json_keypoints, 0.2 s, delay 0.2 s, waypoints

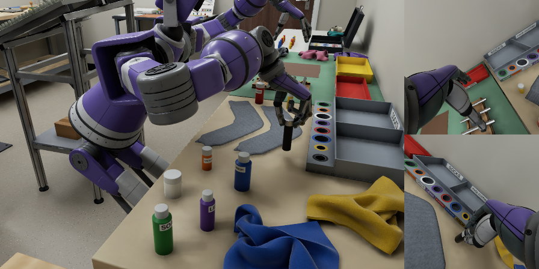R 492 -156 105, 0 0 -100, 99 14 0, 16, tips 15 28 124, 24 58 125, 7 60 125, -10 41 58. L 466 348 226, 0 0 -100, -100 0 0, 96, tips 15 12 123, 21 -106 124, 4 -106 125, -12 -107 122. Base. Camera 473 -967 455, -23 86 -45, 97 26 0
{"right": {"points": [492.3, -155.4, 224.8, 474.5, -158.1, 104.8, 510.1, -153.2, 104.8], "thumb": [15.3, 28.2, 124.4], "index": [23.8, 58.3, 125.1], "middle": [6.7, 59.9, 124.8], "ring": [-9.7, 41.0, 57.8]}, "left": {"points": [466.2, 348.1, 346.4, 408.1, 348.0, 226.5, 524.1, 348.0, 226.4], "thumb": [15.1, 12.1, 123.1], "index": [21.1, -105.7, 124.2], "middle": [4.0, -106.2, 125.3], "ring": [-12.5, -106.9, 121.5]}, "base": [0.0, 0.0, 0.000]}

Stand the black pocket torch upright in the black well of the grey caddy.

{"right": {"points": [526.4, -167.0, 254.8, 516.1, -168.5, 134.8, 536.9, -165.8, 134.8], "thumb": [16.3, 42.7, 120.4], "index": [22.8, 51.8, 123.1], "middle": [5.7, 53.5, 122.4], "ring": [-10.2, 42.4, 56.1]}, "left": {"points": [466.1, 348.1, 346.4, 408.0, 348.0, 226.5, 524.0, 348.0, 226.4]}, "base": [-0.1, -0.2, 0.000]}
